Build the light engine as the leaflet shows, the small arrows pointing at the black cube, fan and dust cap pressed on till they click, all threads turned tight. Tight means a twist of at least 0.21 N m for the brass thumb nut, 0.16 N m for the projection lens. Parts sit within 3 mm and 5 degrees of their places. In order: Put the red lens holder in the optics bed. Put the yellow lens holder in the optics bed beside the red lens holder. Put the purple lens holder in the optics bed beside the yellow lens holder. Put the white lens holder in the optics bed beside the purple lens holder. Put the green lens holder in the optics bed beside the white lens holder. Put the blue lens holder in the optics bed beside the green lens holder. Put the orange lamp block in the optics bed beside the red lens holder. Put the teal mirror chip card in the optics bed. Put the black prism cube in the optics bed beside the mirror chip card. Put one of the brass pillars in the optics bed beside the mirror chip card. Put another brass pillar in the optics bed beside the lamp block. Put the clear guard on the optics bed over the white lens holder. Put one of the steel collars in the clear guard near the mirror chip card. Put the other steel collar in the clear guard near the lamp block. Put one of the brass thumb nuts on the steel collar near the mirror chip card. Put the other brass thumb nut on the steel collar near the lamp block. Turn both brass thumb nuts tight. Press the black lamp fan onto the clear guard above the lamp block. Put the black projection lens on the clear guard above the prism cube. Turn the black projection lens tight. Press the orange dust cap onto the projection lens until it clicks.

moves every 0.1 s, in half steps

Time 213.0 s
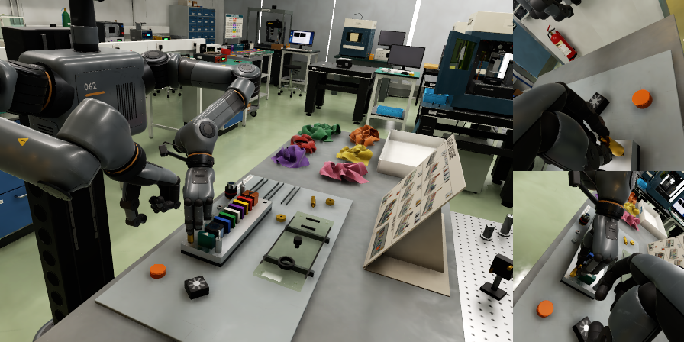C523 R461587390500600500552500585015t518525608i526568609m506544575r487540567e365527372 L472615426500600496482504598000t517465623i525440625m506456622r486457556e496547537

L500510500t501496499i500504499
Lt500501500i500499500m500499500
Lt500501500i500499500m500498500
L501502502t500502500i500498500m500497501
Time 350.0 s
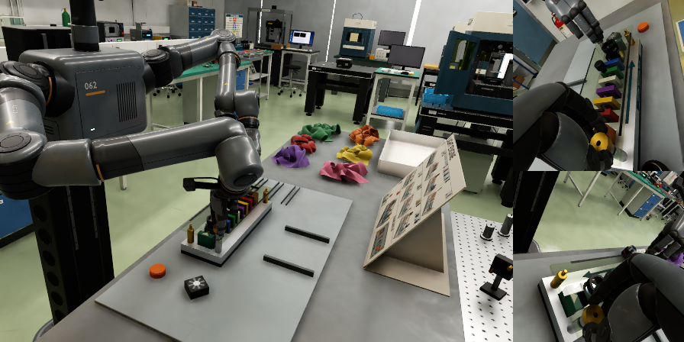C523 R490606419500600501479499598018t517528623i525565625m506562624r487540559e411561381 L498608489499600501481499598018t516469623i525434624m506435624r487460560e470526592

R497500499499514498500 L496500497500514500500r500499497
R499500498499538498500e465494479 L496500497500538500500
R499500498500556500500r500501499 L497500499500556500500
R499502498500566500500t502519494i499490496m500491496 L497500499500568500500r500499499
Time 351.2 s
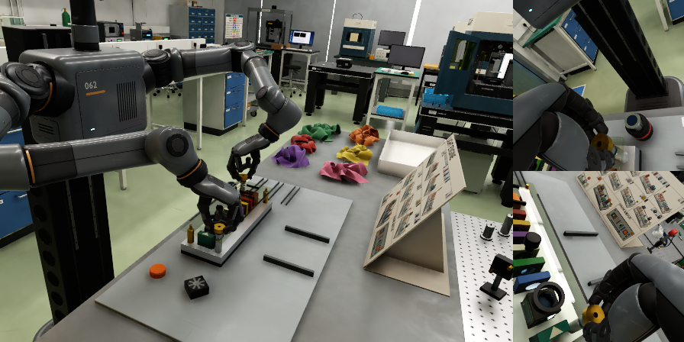C523 R489607419500600500599500511018t517529623i525564624m506561624r486543557e384561372 L499608489499600499600501508018t518470624i525435624m506437624r487458557e490532566

R498502501500604500500 L496500500503604501500t501475491m500510496r500499500
R498500501500606500500 L496500500503606501500
R498500501498606501500 L496500500502606499500e513502440
R498500501498598501500t502513496i499493498m500494498 L496500500502596499500t500486496i500505499m500506498
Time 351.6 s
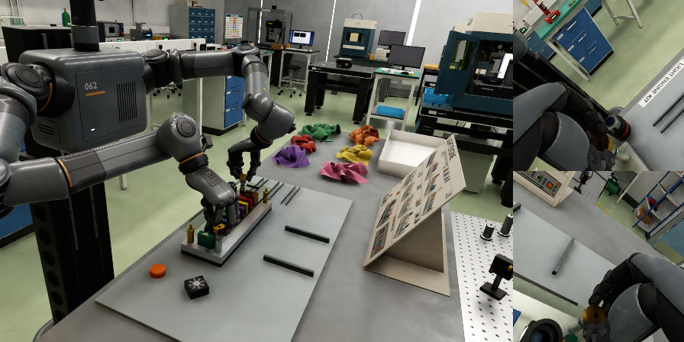C523 R489607419501600501579500438018t516528623i525564624m506561624r486543557e395571377 L499608489499600500577501436018t518471624i525435624m506437624r486457557e494534552

R498500501498578501500t500501500i500499500m500499500 L496500500502578499500t500499500i500501500m500501500r500501500
R498500501496552502500t500499500i500501500m500501500 L498500501502554499500t500501500i500499500m500499500
R498502501497526504500i500502500m500502500 L498500501501526497500t500501500i500499500m500498500
R498502501499508503500t501499500i500502500m500502500 Lt500501500i500498500m500497500
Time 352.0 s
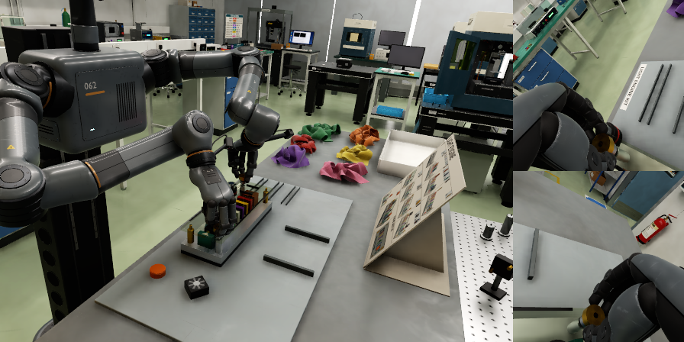C523 R489607419501600500555500417022t516526623i525566625m506563625r486543557e404576383 L499608489498600500553501415022t518473624i525434624m506436625r487458557e495534548

R498500501t501498500i500503500m500502500 Lt500502500i500497500m500497500
R498500501500488500500t501493500i501507500m500510500r500499503 L501500502500488500500t499507499i501493500m500493500r500501503
R500500500500466500500t501495500m500509500r500498506 L501500502500466500500r500501505
R500498500500440500500t500497500i500503500r500497507e452472466 L500498500500440500500t499504500i500497500m500495500r500501505e497496517
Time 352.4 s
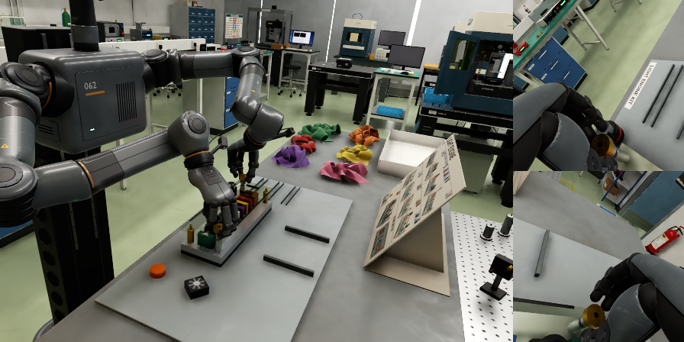C523 R489607419501600500568500427035t517521623i526573625m506572625r487541561e402575381 L499608489499600500566501425035t518480623i526427624m506429625r487459560e495535549

R500498500500416500500m500502500r500499506 L500498500502416499500r500501506
R497500499501400502500r500500504 L500498500502400499500t499499500r500501505e491492545
R497500499503394501500r500500503 L499500503500394500500
R500498500502396499500 L499498503497394499500r500500502
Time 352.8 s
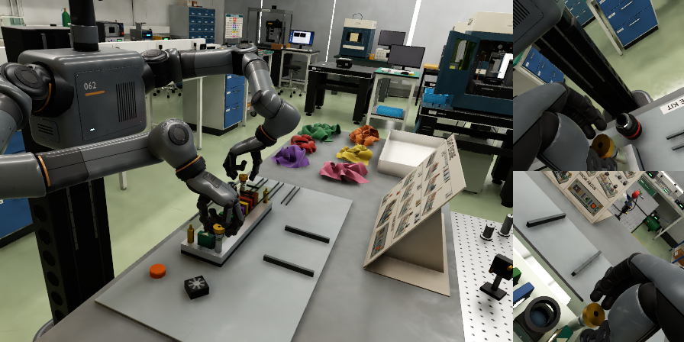C523 R489607419499600500600501491035t517521623i526572625m506573625r487540566e388567374 L498608489499600501599501489035t517479623i526428624m506428625r487460566e493533557

R500498500502398499500 L499500503497398499500e474484573
R500498500502400499500e494444487 L501500502500400500500
R501498497502402499500 L500500500500402500500
R503498496502402499500 L498500501498402501500
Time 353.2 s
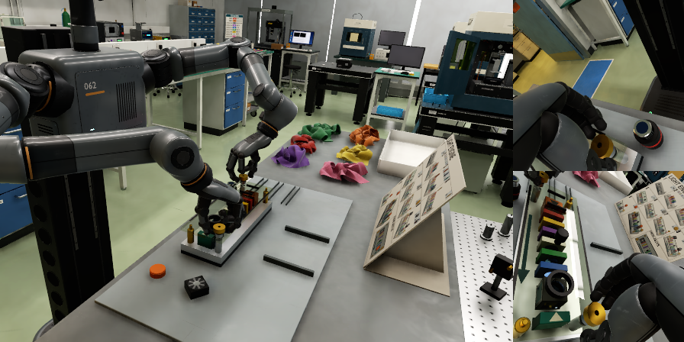C523 R489607418500600499580501560035t517521623i526572625m506573625r487540566e386557371 L498608489499600501581500559035t517479623i526428624m506428625r487460566e487530572

R503498501503400501500 L499500503498398501500
R502498504503398501500t500503500i500497500m500496500 L499500503499400498500t500497500i500503500m500503500
R500496504503408501500t500504500i500495500m500495500 L498500501499410498500t500496500i500504500m500505500e453478550
R500498504503420501500t500504500i500495500m500495500 L499498498499422498500t500496500i500504500m500505500
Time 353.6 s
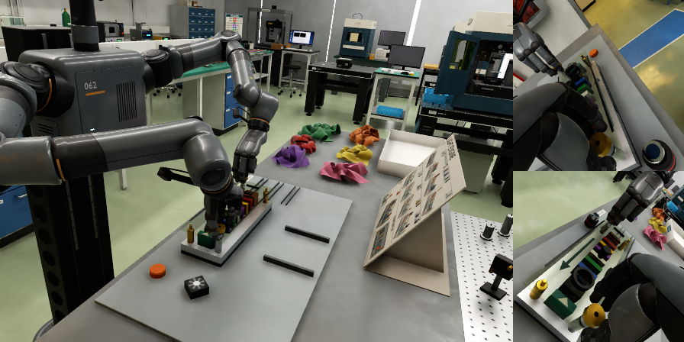C523 R489607419501600500523500597029t517524623i526569625m506569625r487540566e398559374 L498608489499600502524499597029t517476623i526431624m506431625r487460566e476526586

R501498502501428502500t500504500i500495500m500495500 L498498496499428498500t500496500i500504500m500505500
R500500500501434502500i500495500m500495500 L496498497497434499500t500497500i500504500m500505500
R501500502501446502500t500503500i500499500m500495500 L495498498497448499500t500497500i500504500m500505500
R501500502498470501500t500503501m500499500 L496500500497472499500t500496500i500504500m500502500
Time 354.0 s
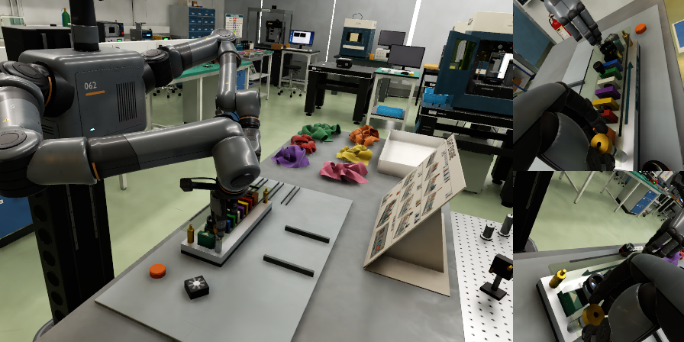C523 R490607419501600501480500598022t517526623i525566625m506564625r487540566e410560380 L498608489498600501481499598022t517473623i525434625m506435625r487460566e471525592

Rt501505499i500495499m500498499 L497500499t500501500i500502500m500500499
Rt501514496i499491497m500494497r500500497 Lt501494499i500503499m500505498
Rt502517495i499488497m500491497 Lt502485496i500506498m500509497r500500497
Rt502516495m500492497r500500497 Lt502481495i499507498m500510497
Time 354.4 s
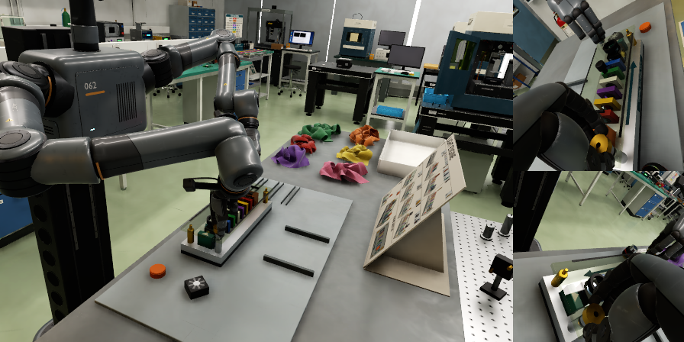C523 R490607419501600500478500598019t516528623i525565625m506563624r487540564e411560381 L498608489499600500480499598020t517472623i525436624m506436625r487460566e470526592

Rt502517495i499489497m500492497r500500497 Li499508498m500510497r500500497
R497498499r500500497 L498498501m500511496r500500497
Rt503517495r500500497 Lr500500497
Ri499489497m500492497r500500497 Lr500500497
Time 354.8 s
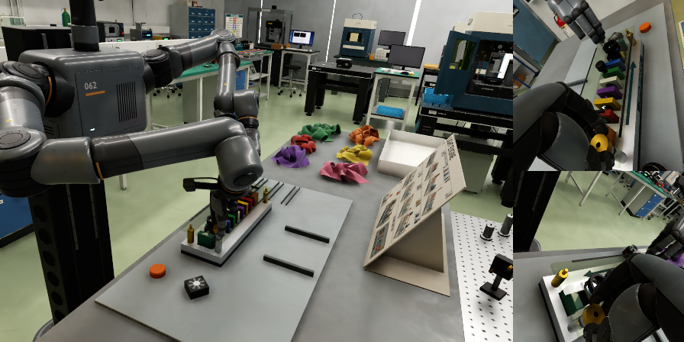C523 R490607419501600500478500598019t516528623i525565625m506563624r487540560e411560381 L498608489499600500480500598019t517471623i525436624m506436625r487460561e470526592

Rt504520493i499487496m500491496
Rt504523493i499486496m500490496r500501498 Lr500499497
Rt504524491i499485495m500489495r500501498 Lt501483495
R497498499500518500500 L499500503502516499500r500499498
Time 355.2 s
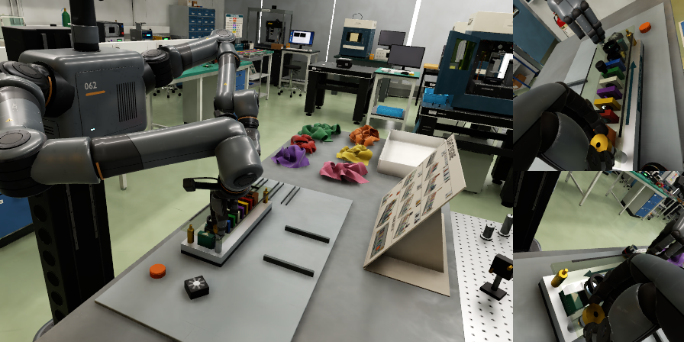C523 R490607419501600500480500598018t516529623i525564625m506562624r487541558e411560381 L498608489499600500481500598019t517471623i525436624m506436625r487459558e470526592

R497500499500542500500r500501499e465496479 L499502503502540499500r500499498
R497498499500558500500t504524492 L499502503500558500500t501481494i499509497m500512495
R497498499500566500500 L501500502500568500500t501479493i499510497m500513495r500499499
R497500499500570500500 L501500502500572500500t502476491i499511496m500514494
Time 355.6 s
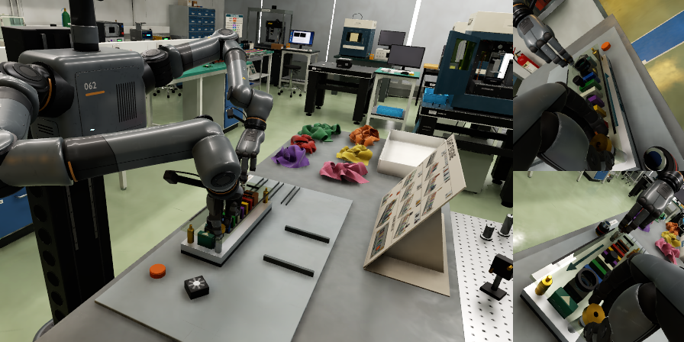C523 R490607419500600500516500599018t516529623i525564625m506562624r487542557e402560376 L498608489500600501518500598018t517471623i525437624m506436625r487458557e474525588

R497500499500580500500 L499500503501580502500r500499500
R497500499499594498500e429474475 L498500501501592502500
R497500499499598498500 L500500500501598502500
R497500499501596497500e450494489 L500500500500596500500
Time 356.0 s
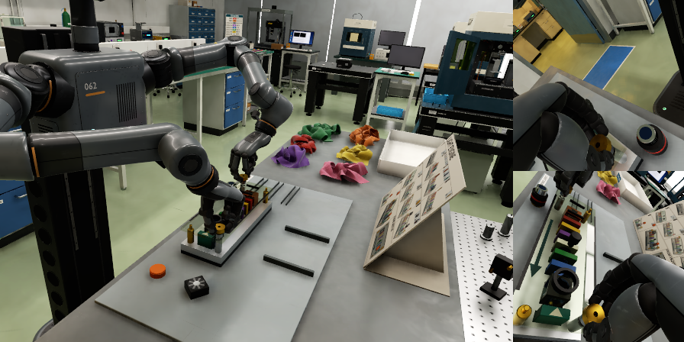C523 R490607419500600499578501562018t516529623i525564625m506562624r487542557e389555371 L498608490499600500579500561018t517471623i525437624m506436625r486457557e483529578

R498500501501594497500 L499500498500594500500
R496500502501594497500e484532504 L497500499501596502500
R498500501502598499500 L497500499501598502500
R498500501500602500500 L496500497502602499500e526512427
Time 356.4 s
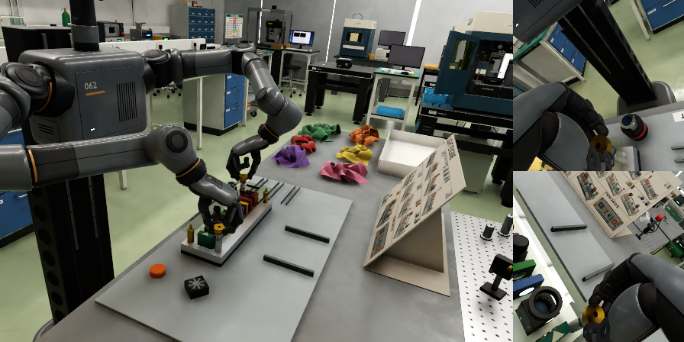C523 R489607419500600501600500506018t516529623i525564625m506562624r487542557e385561372 L499608490499600500600501503018t517471623i525438624m506437625r486457557e491534563

R499500503499604498500 L496500497502604499500e519496426
R499500503499606498500 L496500497502606499500
R499500503499604498500t503518495i499490497m500494498r500501499 L496500497502602499500t501482494i500506498m500509496e509496446
R499500503497586499500t501505499i500497499m500498499r500501500 L496500497500586500500t500495499i500502500m500503499
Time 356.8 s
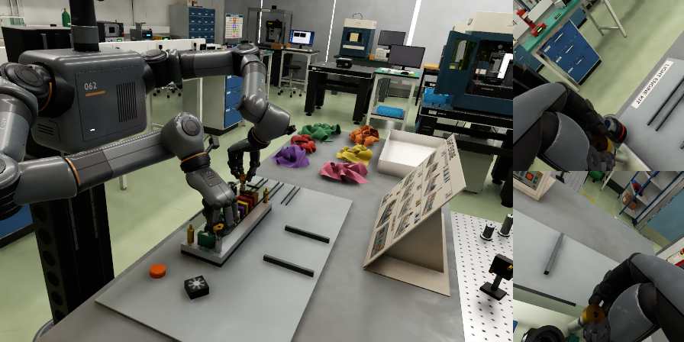C523 R489607419501600502576501434018t516528623i525564625m506561624r487542557e398571378 L499608489499600500574501433018t518472623i525438624m506437624r486457557e494533550

R499498503498562501500t500499500i500501500m500501500r500499500 L497500499500562500500t499501500i500499500m500499500
R499500503498534501500i500502500m500501500r500499501 L497498499502534499500t499501500i500499500m500498500
Rt500499500i500502500m500501500 L497500499t499501500i500498500m500498500
R500500500t501498500i500502500m500502500 Lt499501500i500498500m500497500
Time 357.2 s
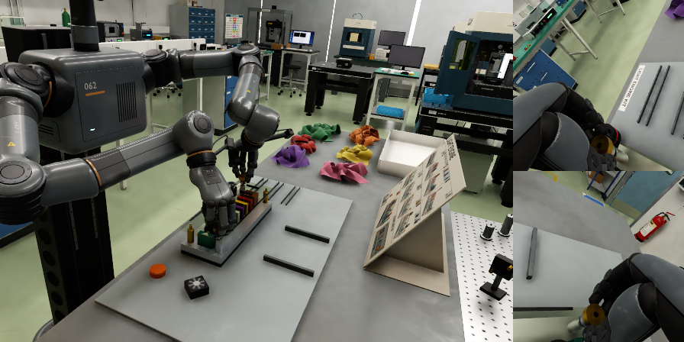C523 R489607419501600500553500416023t515526623i525567625m506564624r487542557e405574382 L499608489499600501552501415024t518475624i525436624m506435625r486457557e495534548

R500498500500496500500t501494500i501506500m500507500r500500502 L497500499500496500500t499505500i501493500m500493500r500501502
R500498500500476500500t501493500m500509500r500499505 L498500501500478500500t499506500m500493500r500501505
R500500500500454500500t501496500m500506500r500498506e462476472 L500498500500454500500r500501505
R499500498500430500500m500503500r500499506 L500498500500430500500t500501500i500497501r500501505
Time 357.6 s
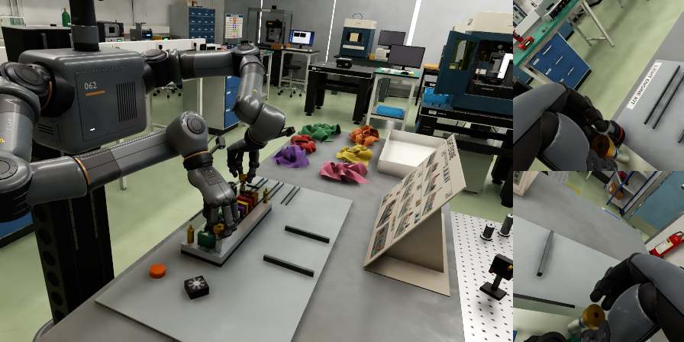C523 R489607419500600500572500431036t517520623i526572625m506572624r487540563e401572380 L499608489499600501570501429036t517481624i526429624m506428625r487458561e495534549

R499498498500414500500t500501500r500500504 L498500501500414500500t500499500r500501505e494496537
R498498501502408499500r500500503 L499500503500408500500r500501504
R498498501502406499500 L501498502500406500500r500501503
R500500500502406499500r500500501 L499500503500406500500e482492563
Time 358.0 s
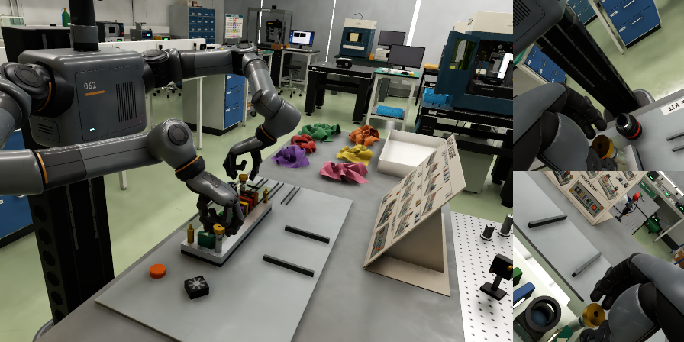C523 R489607419500600500600500492035t517521623i526572625m506573624r487540566e388564373 L498608489499600501599501490035t517479624i526428625m506428625r487460566e493533558

R502500499502406499500 L499500503500406500500
R502498499502406499500 L499500503498408501500e471484568
R501498497503406501500t500503500i500496500m500497500 L500500500497408499500t500496500i500505500m500504500
R501498497503406501500t500505500i499495500m500495500 L500498500499406498500t500495500i499507500m500505500
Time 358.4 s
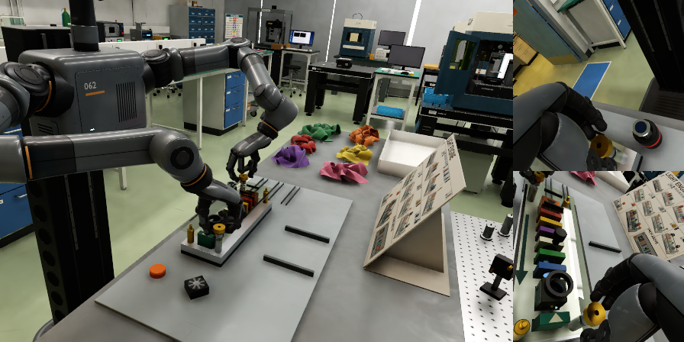C523 R489607419500600499586500550034t517521623i526572625m506572624r487540567e386556371 L498608489499600501588500548034t517479624i526428625m506428625r487460566e487530572

R501496502502410499500i499495500 L498500501500410500500t500495500m500505500e458480563
R500496504502424499500t500504500i499494500m500495500 L498500501498426501500t500495500i499507500m500505500
R501498502503444501500t500504500i500499500m500495500 L497498499497446499500t500496500i499507500m500505500
R500498500503470501500 L497500499497472499500t500496500i499507500m500501500
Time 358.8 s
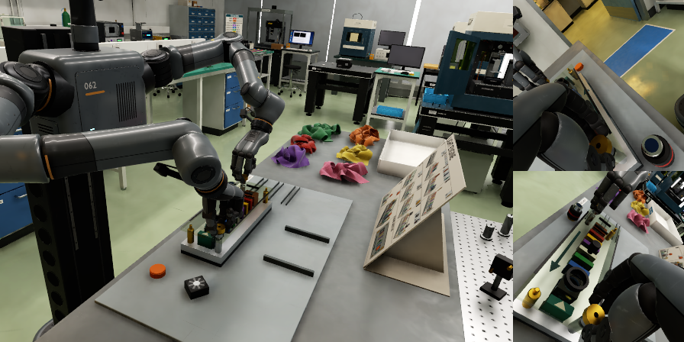C523 R490607419501600500545499590023t517527624i525567625m506565624r487540567e394557373 L498608489499600500547500588022t516473624i525437626m506434625r487460566e479527583

R500498500500490500500t500499500m500495500 Lt501496499i500504499m500503499
Rt500501500i500497500m500499500 Lt502485496i499507497m500507497r500500498
Rt501511497i499492498m500495498r500500499 L500500500500500500500t503477492i499511495m500511495r500500497
Rt502521494i499488497m500492496r500500497 Lt502482494i499509496m500509496
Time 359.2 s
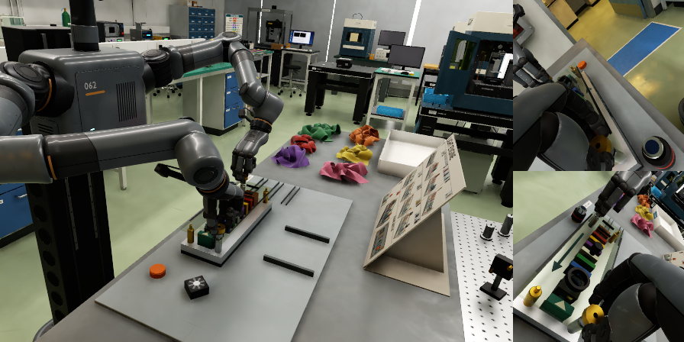C523 R490607419501600500543500590020t517528623i525565625m506564625r487540566e395558373 L498608489499600500546501589018t517471623i525438625m506435624r487460564e478527584

Rt502518494i499491497 Lt502481495i499511497m500510497r500500497
Rt502518495i499491498m500492497r500500497 Lt502481495m500510497r500500497
Ri499490497r500500497 L500498500t503480494i499511497
R500500500500512500500t501517495r500500497 L500500500500514500500t503479493m500510496r500500497
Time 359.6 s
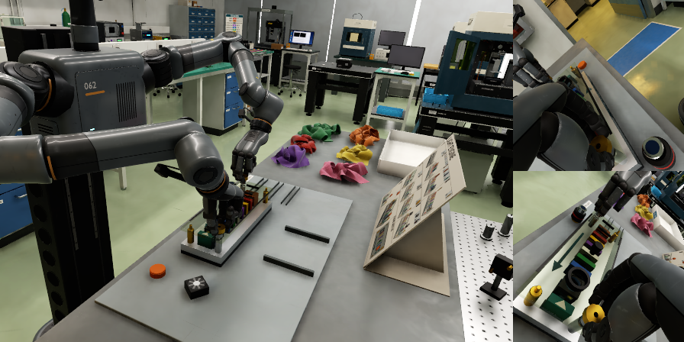C523 R489607419501600500543499590019t517529623i525565625m506563624r487540563e395558373 L498608489499600500546501589019t516472624i525439625m506435625r487460561e478527584

R500500500500534500500r500500497 L500500500500534500500i499511496
R499502498500558500500 L501500502502556499500t502478493r500499497e530508461
R499502498500578500500r500501497 L500500500502576499500t502477492i499512495m500511495
R499502498500588500500t503520494i499489497m500491496 L500500500500590500500t502475491i499513495m500513495
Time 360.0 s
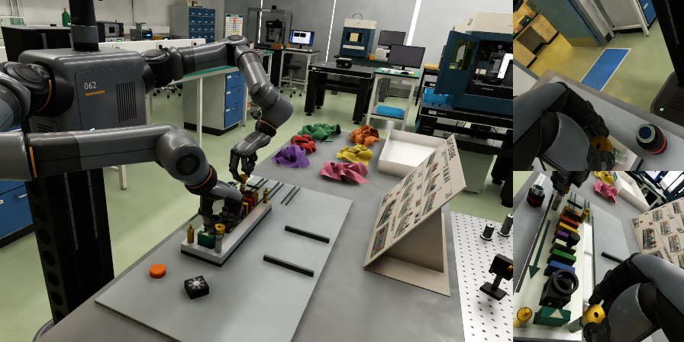C523 R489607419500600500580500560018t516529623i525565625m506563624r487541559e388555371 L498608490499600500581500558018t517472623i525439625m506436624r487459558e484529577

R499502498500592500500t503522493i499488496m500490496r500501498 L500500500500594500500t502474491r500499499e540520431
R499500498500594500500t504524492i499487496m500489496r500501498 L500500500500592500500
R500500500499594498500 L499500498502592499500r500499499e528510430
R500500500499594498500r500501499 L499500498502592499500
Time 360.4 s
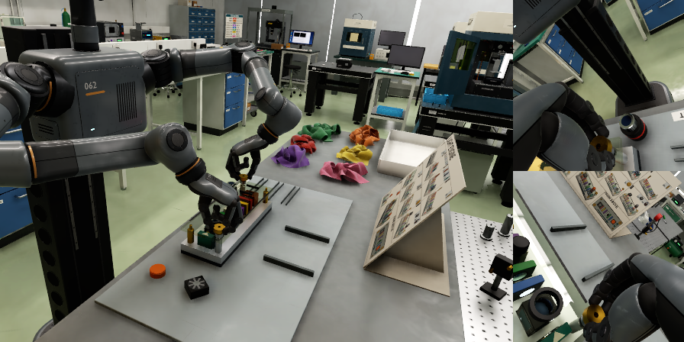C523 R489607419500600500600500505018t516529623i525565625m506562624r487542557e386559371 L498608490499600500600501501018t517472624i525439624m506436625r487458557e491532563

R500502500500592500500i499487496m500489495 L499500498502592499500e518506437
R500502500500592500500 L499500498500594500500
R500500500500594500500m500490495 L498500496502592499500t501475491i499512496m500511495r500499500
R500500500498582501500t502512497i500494498m500495498 L498500496502582499500t500488497i500506498m500505498e505498462
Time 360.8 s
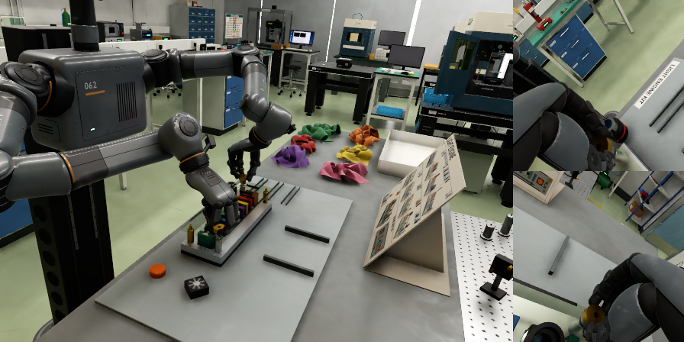C523 R489607419501600501575500434018t516529623i525564625m506562624r486542556e397568376 L499608490499600500573501432018t518472624i525439625m506436625r486457557e494534551

R500502500498564501500t500500499i500501500m500500501 L496500497502566499500t499500500i500500499m500500501r500501500
R498500501498542501500t500499500m500501500 L496500497502542499500t500501500i500499500m500499500r500501500
Rt500499500i500502500m500502500 Lt500502500i500499500m500498500
R498502501499504503500t500499500i500502500m500502499 L497500499499504498500i500498500m500498499
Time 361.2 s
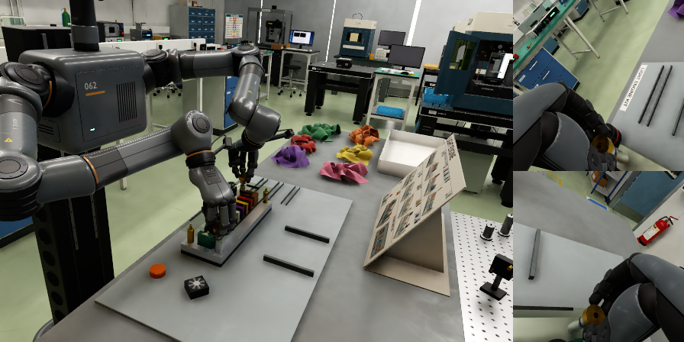C523 R489607419501600500556500417022t516526623i525566625m506564625r486542556e404572381 L499608489499600501554502416022t518474624i525437625m506435625r487458557e495534547

Rt501497500i500503500m500503500 Lt500503500i500497500m500497500
R500500500500486500500t501493500i501507500m500508500r500499504e488488490 L498500501500486500500t499507500i501490500m500493500r500501504
R499498498500464500500t501495500r500499505 L500500500500462500500i501490500r500502506
R499498498500438500500i500503500r500500506 L500500500500436500500t499503500i501494500r500501508
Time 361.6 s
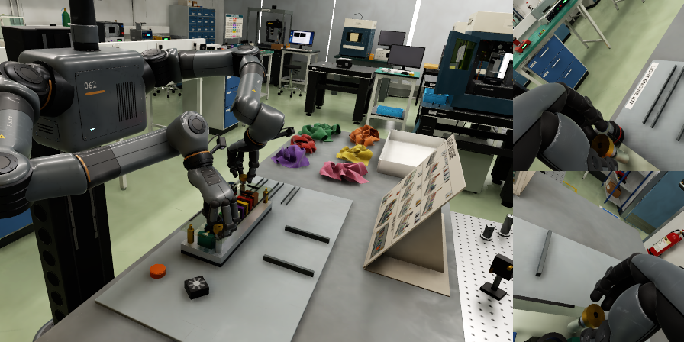C523 R489607419501600500566500425034t517521623i526572625m506571624r487542559e402570379 L499608489499600500564501423035t518480624i526429625m506429625r487459560e495534549

R499500498501414502500r500499506 L498500501500416500500t499500500e495500534
R500500500502402499500r500499505 L499500503500404500500r500500504
R500498500502398499500 L499498503500400500500e486488556
R500498500502400499500 L499498503500402500500t500499500
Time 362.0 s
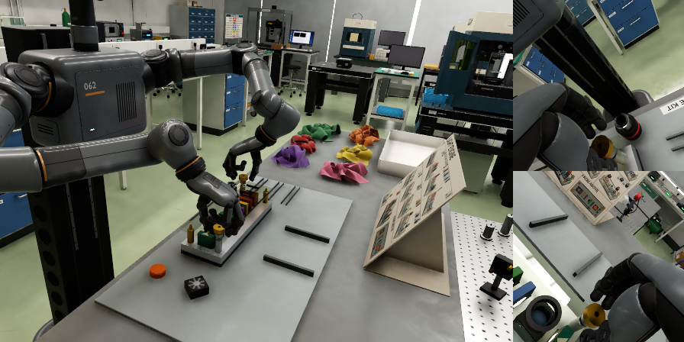C523 R489607419500600500599500484035t517521623i526573625m506573624r487541566e388562372 L498608489499600501598501480036t517480624i526427625m506427625r487460566e493533558

R499498498502402499500r500500501 L501498502500404500500
R501498497502404499500t500504500i500495500m500495500 L501500502498406501500t500494500i500505500m500505500
R502496499502408499500 L500500500497408499500e464478571
R503496501502414499500t500504500i500495500 L498500501497414499500t500494500i500505500m500505500
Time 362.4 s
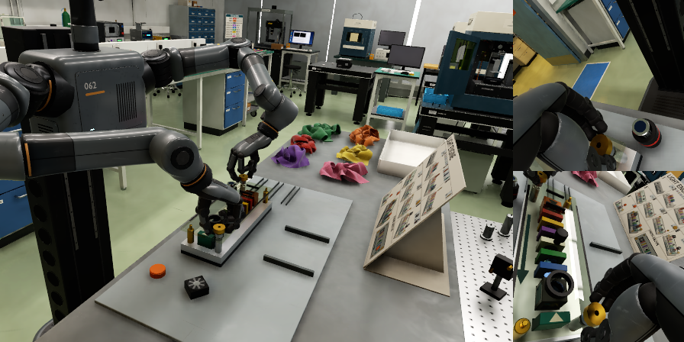C523 R489607419500600499581500558028t517524623i525569625m506568624r487541567e386555371 L498608489500600501584500555027t517475624i525431625m506431625r487460566e487530572

R503496501503428501500t500503500i499495500m500495500 L498498501498428501500t500495500i499505500m500505500
R500498500503448501500t500503500i499495500 L496500502498448501500t500496500i500505500m500505500
R501498502502472499500t500503500i499494500m500495500 L497500499500474500500t500501500i499505500m500503500
R500500500t500504500i500499499m500495500 Lt501497499i500502500m500502499
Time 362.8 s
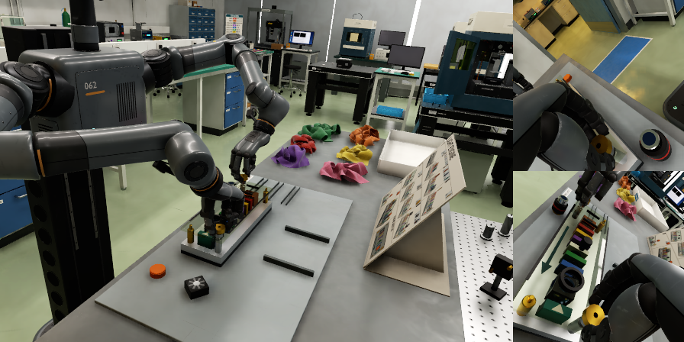C523 R490607419501600500559499581022t517526624i525565625m506564625r487541567e391555372 L498608489499600501563500578023t516474624i525436625m506434625r487460566e481528580

Rt500499500m500495500 Lt502486496i500505498m500506497r500500499
Rt500503499i500495499m500499499 Lt503478493i499507497m500509496r500500497
Rt501513497i499490498m500495497r500500498
R499500498500502500500t502520495i499488497m500492496r500500497 Li499507498r500500497
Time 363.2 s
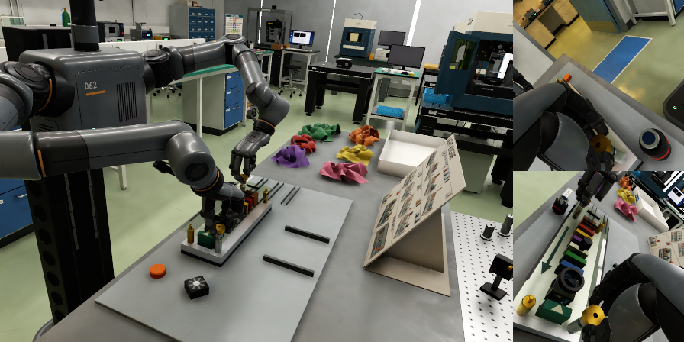C523 R490607419501600500559499581020t517527623i525564625m506563624r487541566e392555372 L498608489499600500563500578019t516471623i525436624m506435624r487460564e482528580

R499500498500518500500 L497500499500518500500t502481495r500500497
R499500498500540500500i499489497r500500497 L498500501500542500500t503479493i499509497m500510496
R499502498500564500500i499488497m500492497r500500497 L498500501500564500500t503476492i499510497m500511496r500500497e531512454
R497502499500580500500t502520494m500491497e469508495 L497500499500580500500t503474491i499511496m500512495r500500497
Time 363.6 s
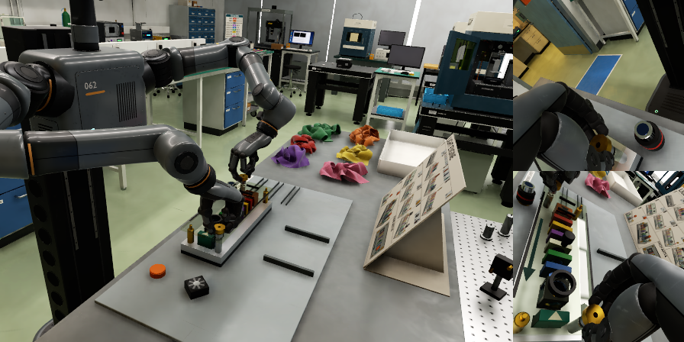C523 R490607419500600500583500555019t517528623i525564625m506562624r487541562e387554371 L498608490499600500586501551018t517471623i525437624m506435624r487460560e485530575

R497502499500588500500t502522493i499486496m500490496r500500497 L497500499500590500500i499511497
R497502499500596500500t503525491i499485494m500489495e494540505 L497500499500596500500r500499498e533514428
R498502501500600500500i499485495r500501497 L497500499502600499500i499510497
R498502501499600498500 L497500499502600499500
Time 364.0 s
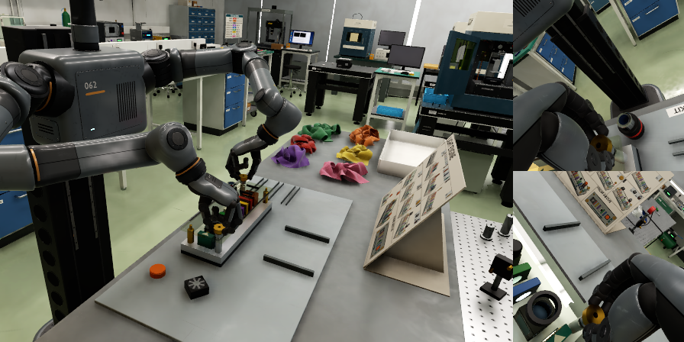C523 R489607419500600501599500488018t516528623i525563625m506562624r487541559e386561372 L499608490499600500599500483018t517471623i525438624m506436624r487459558e492533561

R498500501497600499500r500501498 L497500499502600499500r500499499e515504437
R498500501498598501500t503524492m500490496e571536530 L497500499503600501500t502475491m500510496
R498500501498588501500t502511497i499493498m500495498e573520531 L497500499503588501500t500488497i500505499m500505499
R498500501498570501500t501500500i500501500m500499500r500500501 L497500499500570500500t499500500i500499500m500499500r500501501
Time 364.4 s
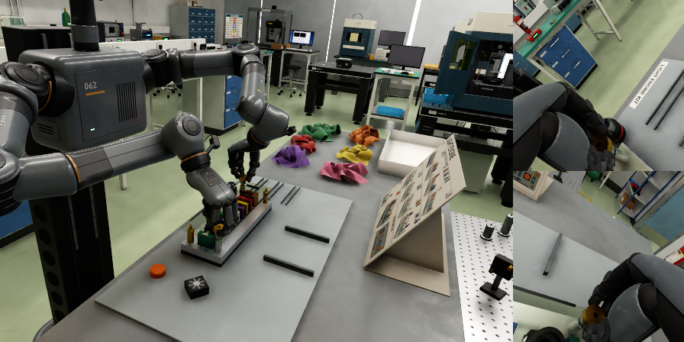C523 R489607419501600501570500429019t516527623i525563625m506562624r487542557e398568377 L499608489499600500567501426019t518472624i525437624m506436624r487458557e494533549

R498500501498544501500t500499500m500501500 L496500500500546500500t500501500
R498500501498520501500t500499500i500502500m500502500 Lt500501500i500498500m500498500
Rt500499500i500502500m500502500 L497500499502506499500t500501500i500498500m500498500
Rt500497500i500503500m500503500 Lt500502500i500497500m500496500
